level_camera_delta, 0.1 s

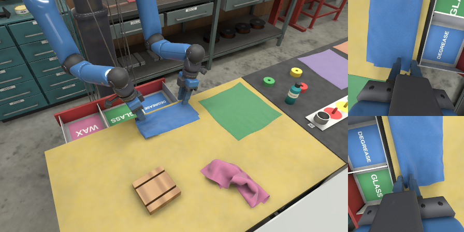R -140 715 671, 25 97 8, 48 -5 -87, 19. L 43 715 773, -20 97 -17, -48 5 87, 28. Base. Camera 1564, 0 73 68, 100 0 0

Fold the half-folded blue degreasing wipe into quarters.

R500500500500500500509 L500500500 B500500500
